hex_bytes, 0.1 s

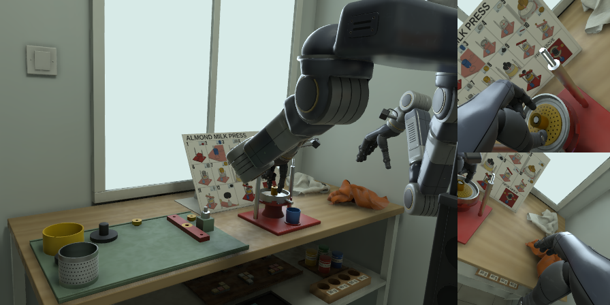R 504 230 1232, 0 100 0, -49 0 87, 96, tips 15 -12 123, 21 106 124, 4 106 125, -13 107 122, -28 104 102. L 178 340 1244, -2 100 0, 47 1 -88, 24, tips 15 -20 124, 15 -74 126, 6 -43 74, -10 -41 66, -21 -39 59. Base. Camera 452, 1 18 98, 100 -6 0

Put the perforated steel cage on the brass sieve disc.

8008008008008008000008008008008008008008008008008008008008008008008007FC7BF800800800C10800800800800800800800800800800800800800800800800800800
